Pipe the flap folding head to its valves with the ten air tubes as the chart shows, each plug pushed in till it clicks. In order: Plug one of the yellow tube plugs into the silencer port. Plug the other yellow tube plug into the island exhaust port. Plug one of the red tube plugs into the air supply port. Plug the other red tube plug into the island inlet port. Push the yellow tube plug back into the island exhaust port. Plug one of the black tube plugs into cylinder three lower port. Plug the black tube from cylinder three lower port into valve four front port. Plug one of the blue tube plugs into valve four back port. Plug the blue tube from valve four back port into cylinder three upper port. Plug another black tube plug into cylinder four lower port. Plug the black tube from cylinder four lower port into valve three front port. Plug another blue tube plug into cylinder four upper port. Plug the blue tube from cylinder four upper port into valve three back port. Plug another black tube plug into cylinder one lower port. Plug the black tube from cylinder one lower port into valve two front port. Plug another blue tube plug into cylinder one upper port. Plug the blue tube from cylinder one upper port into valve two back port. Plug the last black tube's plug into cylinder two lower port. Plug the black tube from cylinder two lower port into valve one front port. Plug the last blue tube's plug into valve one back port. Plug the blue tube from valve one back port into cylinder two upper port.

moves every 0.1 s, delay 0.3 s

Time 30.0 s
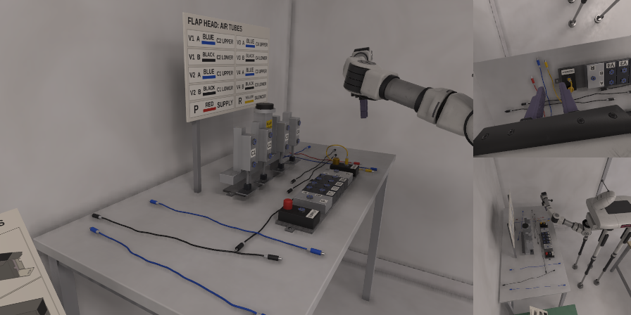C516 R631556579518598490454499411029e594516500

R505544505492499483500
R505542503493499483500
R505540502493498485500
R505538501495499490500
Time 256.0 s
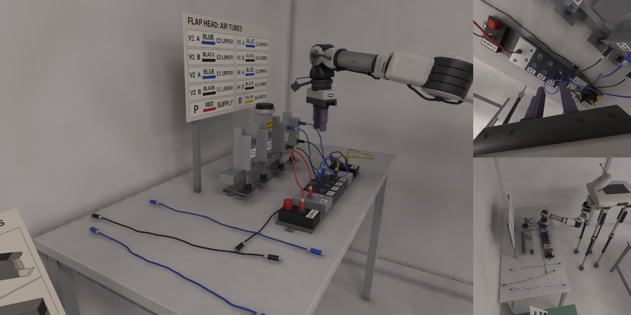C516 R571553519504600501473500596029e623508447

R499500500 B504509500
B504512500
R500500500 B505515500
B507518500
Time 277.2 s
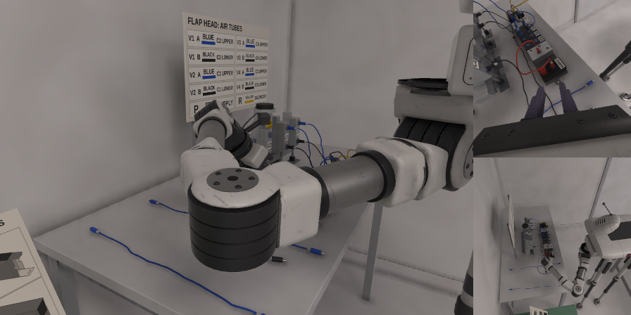C516 R523571442559571539555500416028e501540330

R496514480499520500500
R496516481499519500500
R496516481500519500500
R496516482500520500500
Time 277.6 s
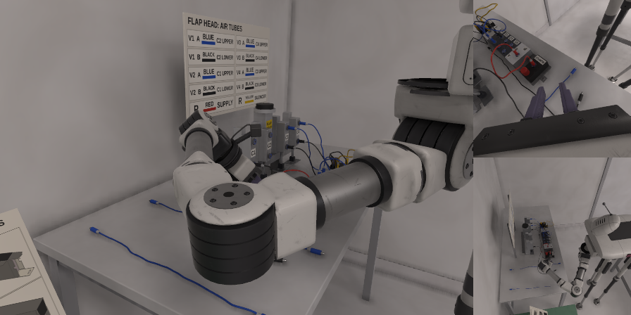C516 R521576434567570523532501405028e500544332

R497516482499520500500
R497516484499519500500e494497512
R498516486500518500500e493487511
R501522487500513500500e496491506
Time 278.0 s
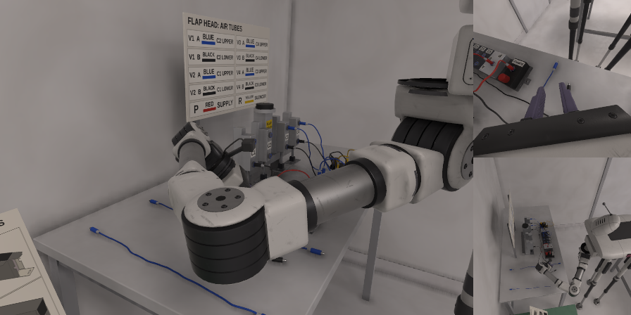C516 R519583426571570503503500400028e499547336

R504528489500506500500
R505527493500502500500
R505521497
R503512500
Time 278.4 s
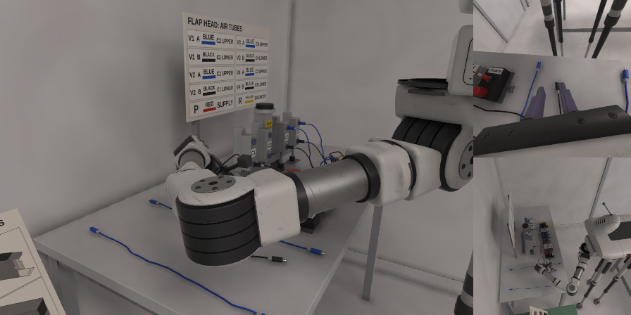C516 R519593420571569486481500402028e497546339

hold
hold
R500500500
hold
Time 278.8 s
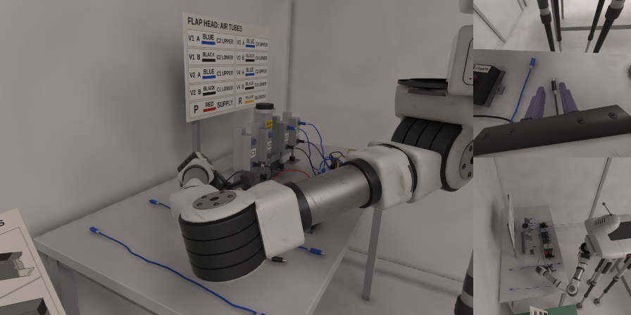C516 R521599419571569486480500402028e498549339

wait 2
R508507498500501500490
R515515496500503500500
R513519496500503500500
R508520497500502500500
R504517499
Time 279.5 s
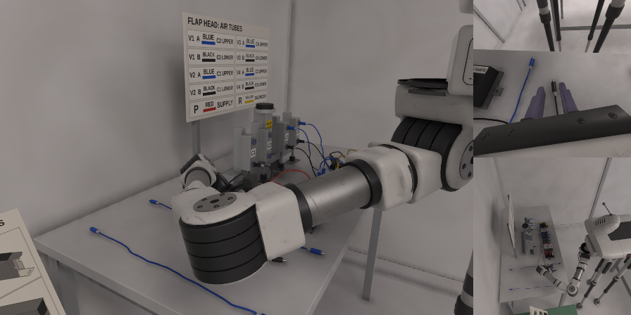C516 R523601418570569485479500402028e498549339

R501512500
R500506500
hold
hold
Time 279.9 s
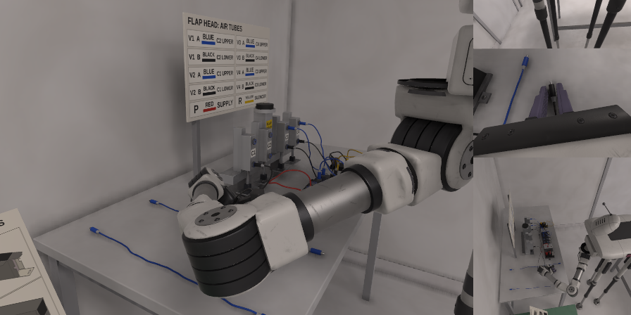C516 R526609417570569483476500403018e499554339

R500501500500500500482
hold
hold
hold
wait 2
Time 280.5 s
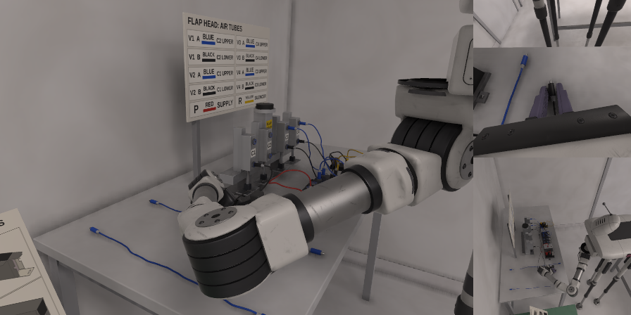C516 R526609417570569483476500403012e499554339

R501495500
R500484500
R500469500
R500456500
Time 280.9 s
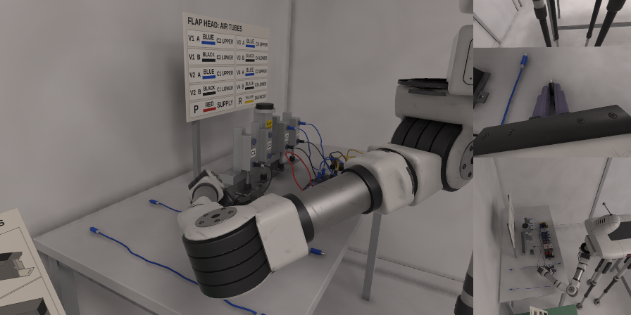C516 R526609417570569483476500403010e499554339

R500461500
R500480500
R500495500
hold
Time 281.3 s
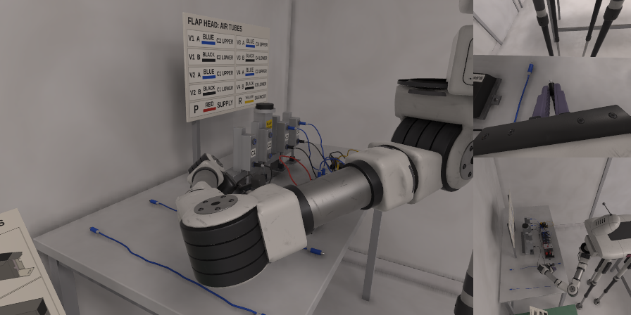C516 R526595417570570483476500403010e498546337

hold
R504491507501502505500
R508480514502504510500
R512471521503505513500
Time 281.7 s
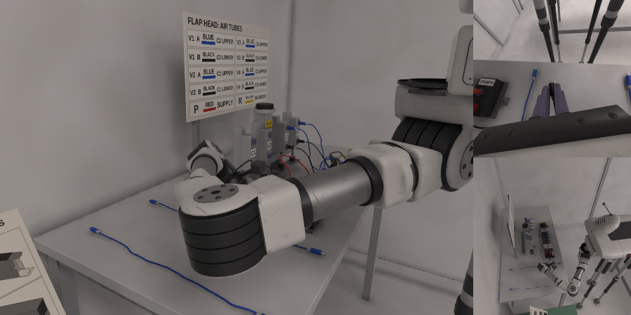C516 R526592417570569483476500403010e498546337

R514466525505506515500
R515464527506506517500
R515465528506506517500e491462531
R516469531506507516500e493461537
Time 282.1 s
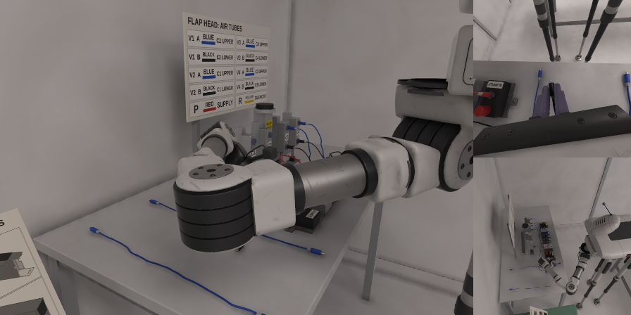C516 R530583424557580482470499404010e493536346

R518474533507507516500
R519479535507506516500
R520483536508506516500
R522488539508507516500
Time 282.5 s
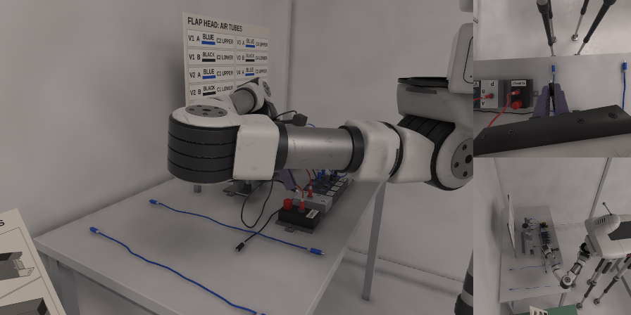C516 R537568437533593485461499408010e490519361

R523492541508507515500
R524496543509506515500
R524499544510506515500e515485555
R524501544510507515500e517495557
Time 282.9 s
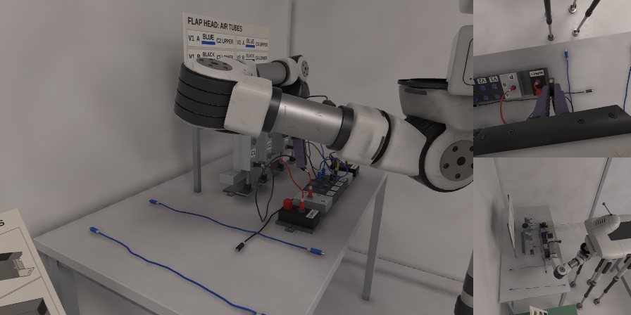C516 R545562451511599492453499412010e491509377

R524502543510507515500e521493554
R523504542511507515500e523497551
R522507541511507515500e523505549
R523512541511506514500e527504548
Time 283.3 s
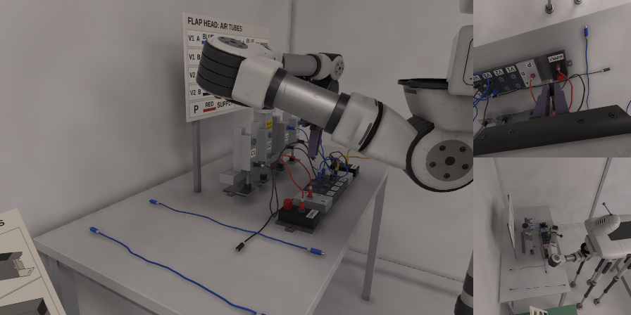C516 R557561472486599508444499417010e500501407

R524516543512506514500e532500546
R524520542512507514500
R522524540512507514500
R519527537512507513500
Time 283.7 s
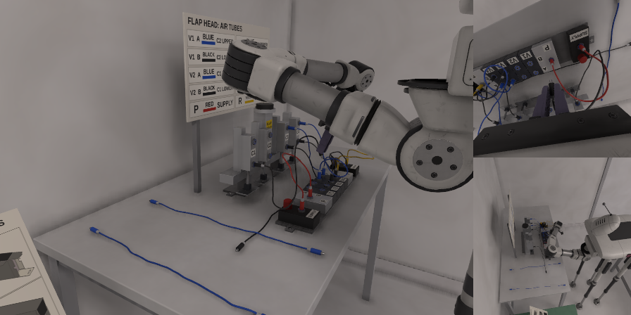C516 R566564488469592523437499422010e509502423

R517528532512506512500
R512529521508504508500
R506530511
R501526504
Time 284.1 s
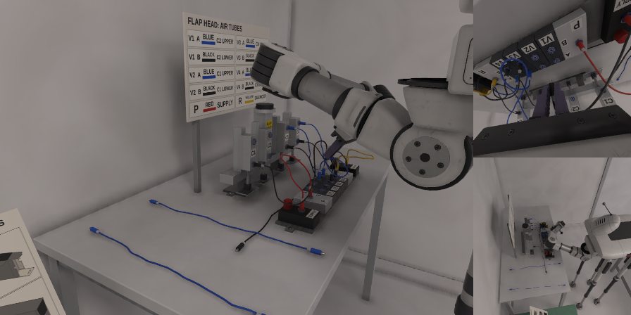C516 R576573505455579543430498429010e524503441

R499520501500500500500
R499511500
hold
hold
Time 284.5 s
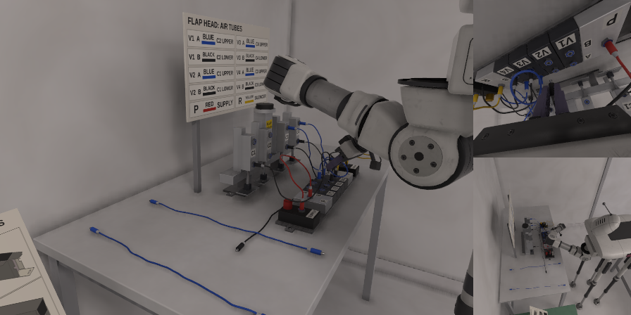C516 R579585512451572550428498431010e531510448

R500500499
hold
R500500500
hold
hold
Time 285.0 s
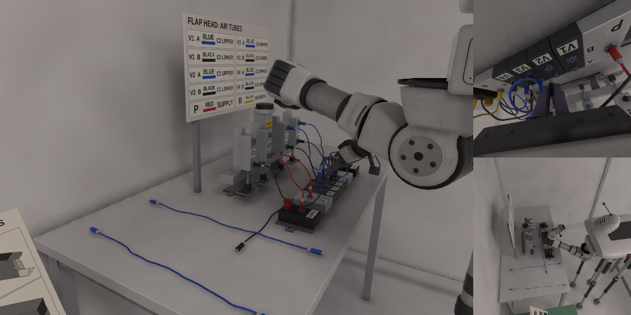C516 R579588512451572550428498431010e531511449

R500504499501500501500
R499509499
R500511499501500501500
R500511499
R500510499500500501500
R500509500
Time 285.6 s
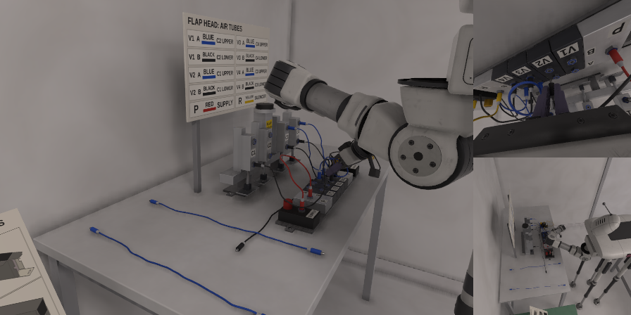C516 R579589511451571550428498431010e531512449

R500507500
R500506500
hold
hold
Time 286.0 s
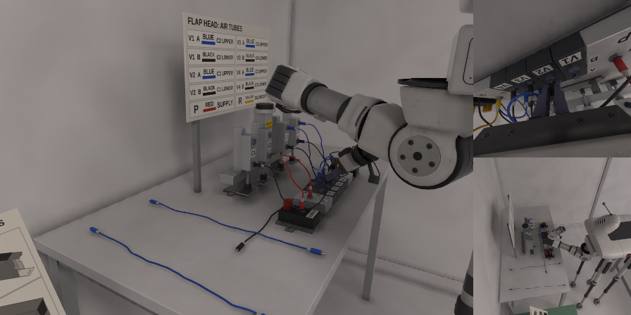C516 R579594511450570550428498431010e532514451

hold
R499505500
R499508500
R499510500
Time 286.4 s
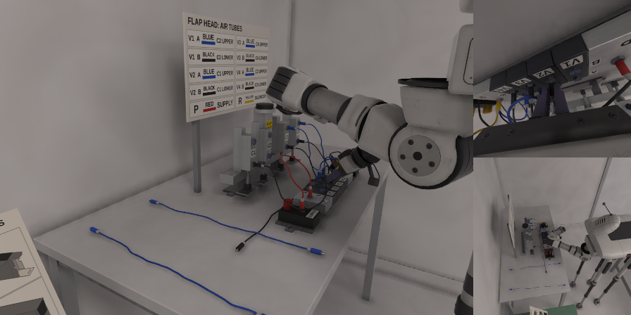C516 R579595511450570551428498431010e533515451

R499511500
R499509500
R499509499
hold
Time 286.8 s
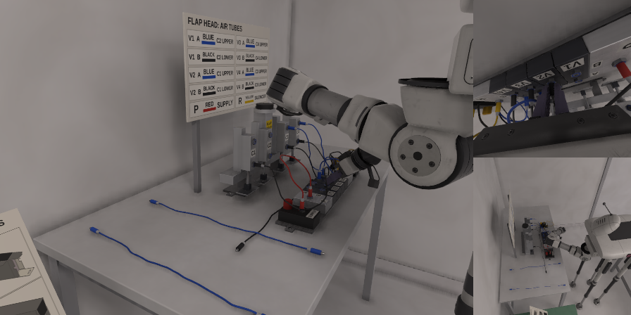C516 R579596511449569551428498431010e533516452

hold
R499505500
R499502500
R499500500
R500499500
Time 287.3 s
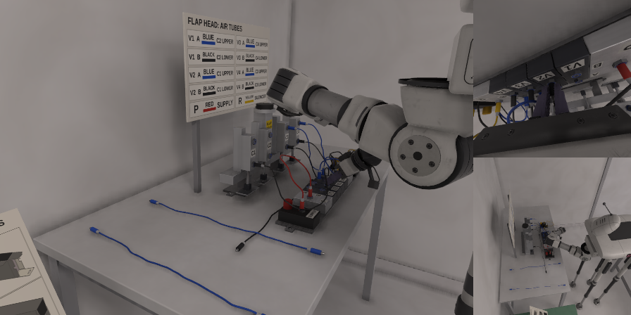C516 R579596511449569552428498431010e533516452

R500498499
hold
hold
R500499499500500500518
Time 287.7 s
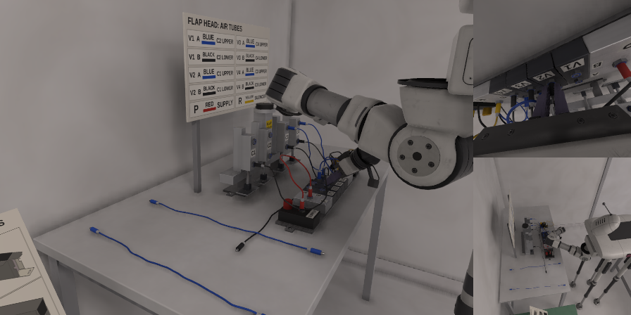C516 R579596511450570551428498431010e533516451

R500500499
hold
hold
hold
hold
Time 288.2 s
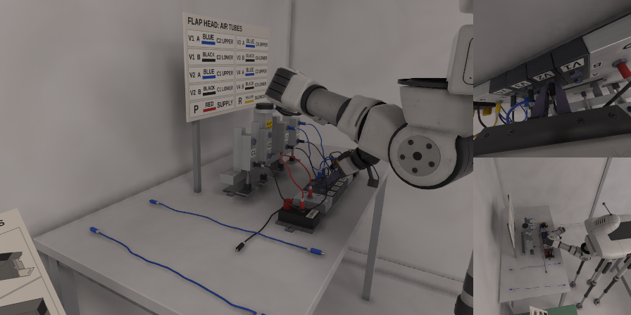C516 R579596511450570551427498431028e532516451

hold
R505497495
R511494488e504500502
R516487482e505497502
R519479479
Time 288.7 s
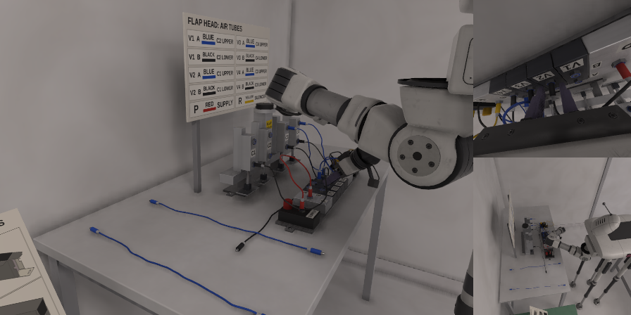C516 R580596510450570551428498431028e533516451

R518467480
R516458483498499498500
R510452489493498494500
R505451493489497490500e485482484
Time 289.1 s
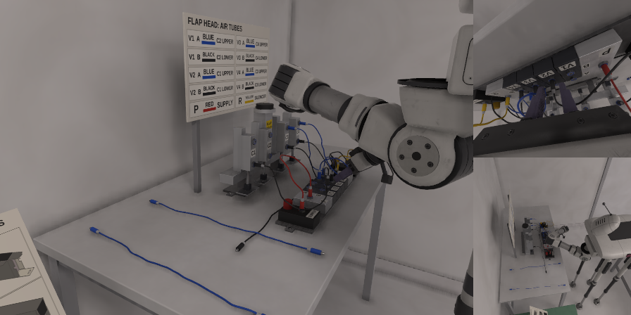C516 R587587502450570551427498431028e535511451

R501451495488496487500e482487483
R499454494487496487500e482490484
R493463487487496487500e479495482
R485474478488496486500
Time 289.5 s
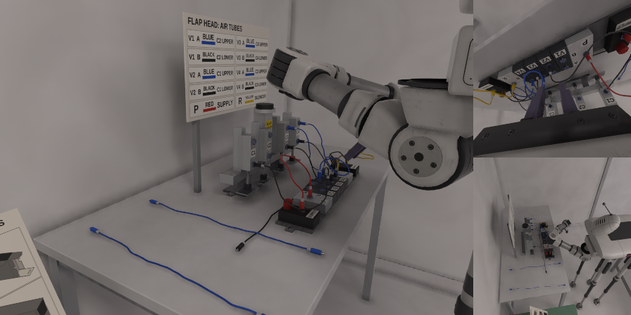C516 R590566498459582539430499429028e530503445

R477485468488496486500
R471494461488496486500
R469500458488496486500
R468502458488496486500e462509452
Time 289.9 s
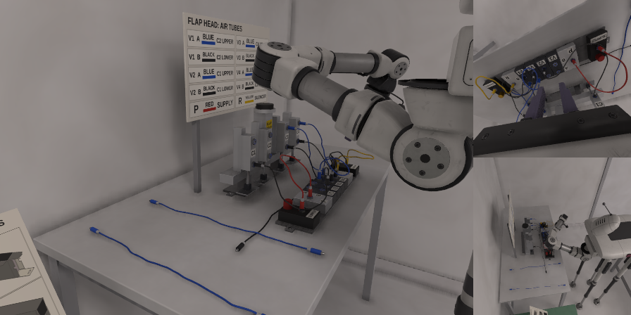C516 R585553488475595521434499425028e518503435

R468502457489496486500e465508447
R468502457489496486500
R470507458488496485500
R471512460488496485500
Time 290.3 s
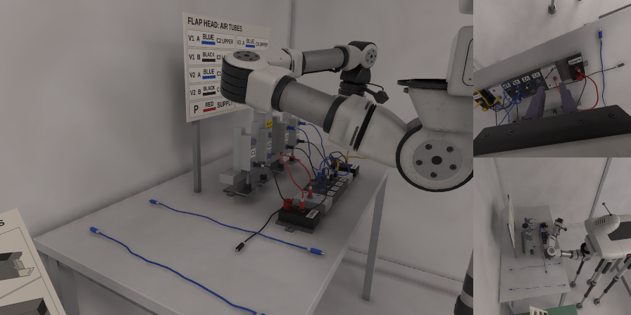C516 R573553473492600505437499422028e505507421

R473518463489496485500e482527448
R475523465489496485500e487520447
R478529467489496485500e491528452
R480534470490496485500e494539457
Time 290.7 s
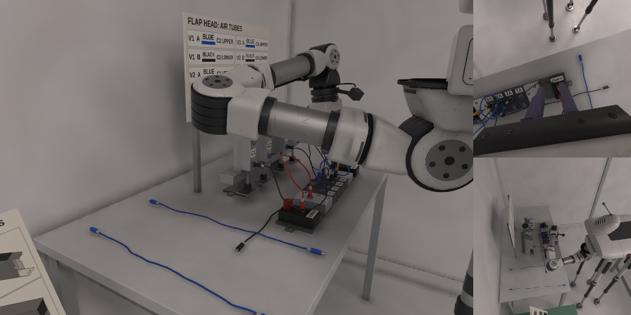C516 R559558453517598488442500419028e491521393

R482538473490496485500e498543459
R483540475490496485500
R486541477491496485500e505535467
R488540479492497486500e505520472
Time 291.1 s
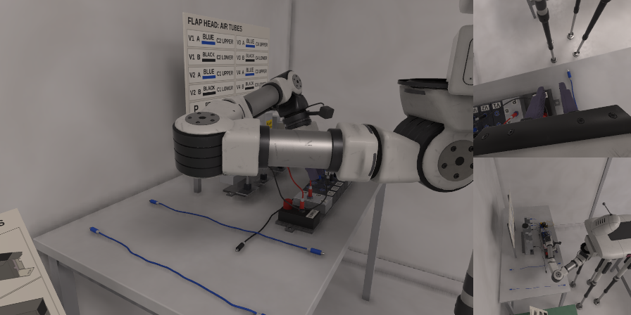C516 R550572440540588475447500415028e488536373

R493538484494498491500e504512482
R499535489497499496500e504513490
R503529493e503512492
R504521496e502508496
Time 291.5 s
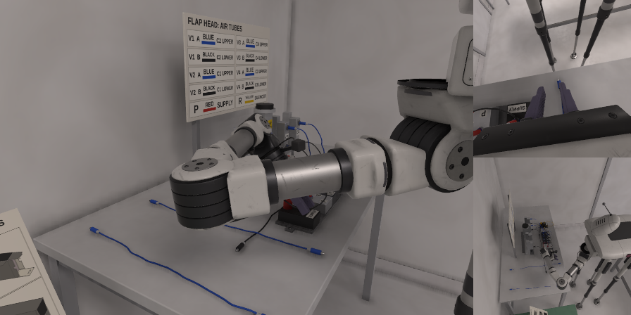C516 R545589431558575468451500413028e491547362

R503511499e501505499
R501504500
hold
hold
